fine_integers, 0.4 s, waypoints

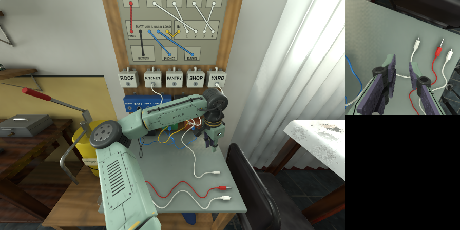R 617 -182 169, 7 -17 -98, -94 -33 -1, 23. Base. Head 0 33. Camera 245 0 579, 84 0 -54, 0 -100 0
61719,-18163,16894,24728,-17612,2367,2269,0,0,0,0,5701

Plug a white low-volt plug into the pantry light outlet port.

58640,-21353,6093,21455,-21140,1920,2268,9,-1,1,12,5700
